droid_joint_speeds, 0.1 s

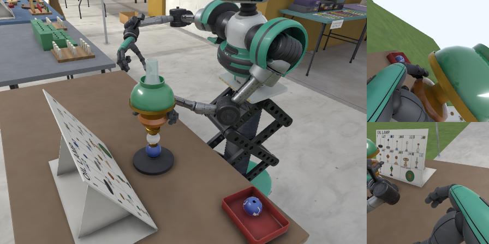R joints 67 76 -58 111 119 -49 12, 478 -169 200, -27 64 -72, 92 40 0, 75, tips 15 1 125, 24 92 126, 6 91 125, -10 40 66, -22 39 60. L joints 33 -11 -26 81 82 115 -17, 520 221 184, 62 78 2, 78 -62 0, 96, tips 15 11 123, 24 -105 124, 6 -105 125, -10 -40 66, -21 -39 60. Torso joints 203. Base. Camera 726 886 618, -35 -76 -55, -92 39 5

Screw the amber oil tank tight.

[0.00, 0.00, 0.00, 0.00, 0.00, 0.00, 0.00, 0.21, 0.000, 0.000, 0.000, 0.000, 0.000, 0.000, 0.000, 0.000, 0.000, 0.000, 0.000, 0.000, 0.000, 0.000, 0.000, 0.00, 0.00, 0.00, 0.00, 0.00, 0.00, 0.00, 0.00, -0.001, -0.043, 0.010, -0.004, 0.076, 0.005, 0.000, 0.050, 0.000, 0.000, 0.000, 0.000, 0.000, 0.000, 0.000, 0.000, 0.000, 0.000, 0.00]
